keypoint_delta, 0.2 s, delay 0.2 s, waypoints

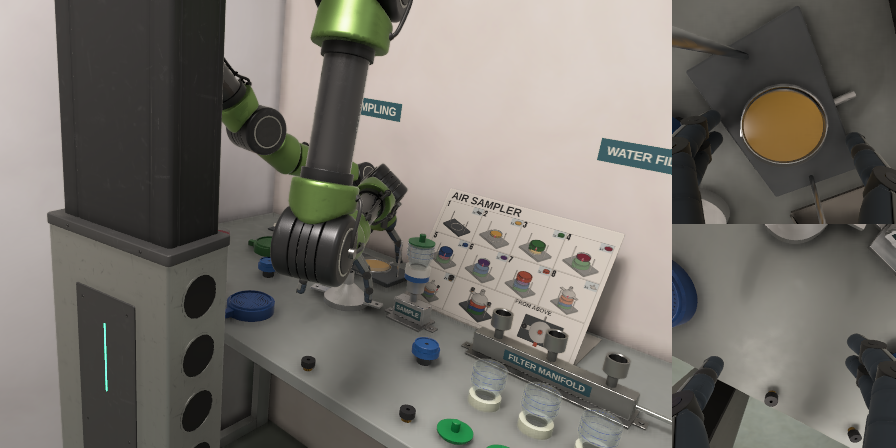R 43 478 1064, 0 100 0, 100 0 -2, 122, tips 0 -70 145, 12 69 147, -12 69 147. L 159 542 1437, 0 100 0, 97 0 25, 122, tips 0 70 146, 12 -69 147, -12 -69 147. Base. Camera 582, 3 30 95, 100 -9 0

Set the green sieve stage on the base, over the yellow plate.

R499500501505500498496500500t500500500i500500500m500500500 L473463507504501473496500525t500499500i500500501m500500501 B500500500
